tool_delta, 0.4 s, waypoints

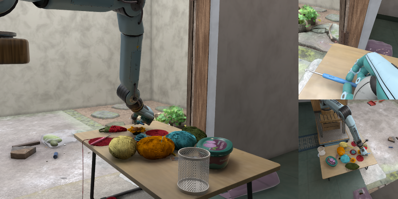R -42 327 1251, -23 87 44, 86 -2 51, 0, tips 18 36 106, 19 54 108, 7 44 64, -10 42 57, -22 41 52. Camera 349, 0 17 99, 100 0 0

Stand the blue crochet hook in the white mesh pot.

R477487398484494474500t500503499i500497499m500500501r500500501l500500501
